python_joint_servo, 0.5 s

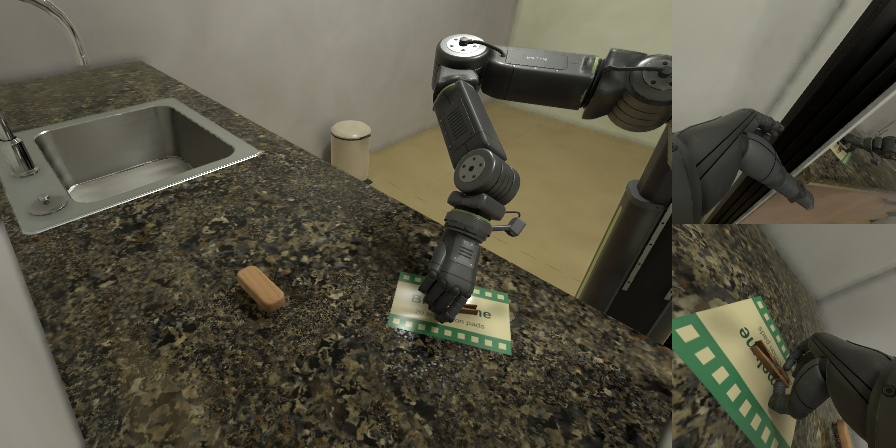R joints 53 97 -68 120 -132 43 -154, 450 -479 912, 13 -33 -93, 98 21 6, 9, tips 15 24 90, 14 55 92, 6 37 61, -9 35 54, -18 33 49. L joints 32 49 -30 121 95 -47 55, 444 37 1040, -31 -90 -31, -95 30 11, 81, tips 13 10 103, 18 -89 104, 3 -89 105, -11 -90 102, -24 -88 86. Torso joints 685. Camera 873 -465 1361, -75 -30 -60, -38 93 0
right.servo_j([0.924, 1.699, -1.189, 2.100, -2.307, 0.753, -2.684])
right.gripper.move(0.009)
right.move_thumb(0.015, 0.024, 0.090)
right.move_index(0.014, 0.055, 0.092)
right.move_middle(0.006, 0.037, 0.061)
right.move_ring(-0.009, 0.035, 0.054)
right.move_little(-0.018, 0.033, 0.049)
left.servo_j([0.555, 0.852, -0.516, 2.119, 1.649, -0.823, 0.962])
left.gripper.move(0.081)
left.move_thumb(0.013, 0.010, 0.103)
left.move_index(0.018, -0.089, 0.104)
left.move_middle(0.003, -0.089, 0.105)
left.move_ring(-0.011, -0.090, 0.102)
left.move_little(-0.024, -0.088, 0.086)
torso.move(0.685)

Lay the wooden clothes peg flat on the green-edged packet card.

right.servo_j([0.984, 1.741, -1.032, 2.159, -2.100, 0.907, -2.807])
right.gripper.move(0.023)
right.move_thumb(0.014, 0.014, 0.091)
right.move_index(0.013, 0.064, 0.092)
right.move_middle(0.006, 0.037, 0.062)
right.move_ring(-0.009, 0.034, 0.055)
right.move_little(-0.018, 0.032, 0.049)
left.servo_j([0.554, 0.852, -0.515, 2.119, 1.651, -0.823, 0.961])
